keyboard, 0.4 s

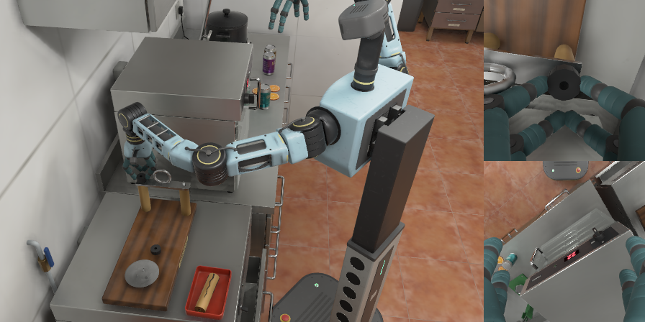R 157 584 1404, 0 100 0, -67 0 -74, 112, tips 19 -66 131, 19 66 131, -19 66 131, -19 -66 131. L -312 997 1147, 0 100 0, -100 0 -1, 24, tips 19 19 131, 19 -21 131, -19 -5 127, -19 6 127. Base. Camera 1178, 1 64 77, 100 -1 0

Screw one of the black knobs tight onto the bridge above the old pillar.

L> a1 r1 s1 z17 thumb 0 18 3 index 0 -23 4 middle 0 -24 5 ring 0 23 5
